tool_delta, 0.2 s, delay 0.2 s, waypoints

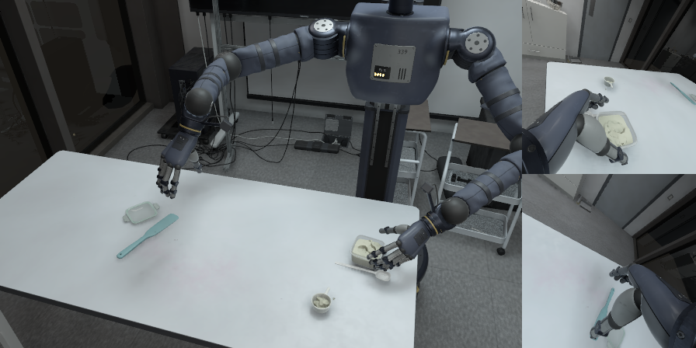R -235 722 969, -4 100 9, -56 5 -83, 96, tips 15 -13 123, 21 106 124, 4 106 125, -13 107 122, -28 103 103. L 291 898 885, -74 57 36, 44 0 90, 96, tips 15 13 123, 21 -105 124, 4 -106 126, -13 -107 122, -28 -103 103. Camera 964, -2 59 81, 100 4 0

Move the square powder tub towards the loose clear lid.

R526488506500500500500t500501500i500500500m500500500r500500500l500502500 L509500486t500500501i500500500m500500500r500500500l500499499
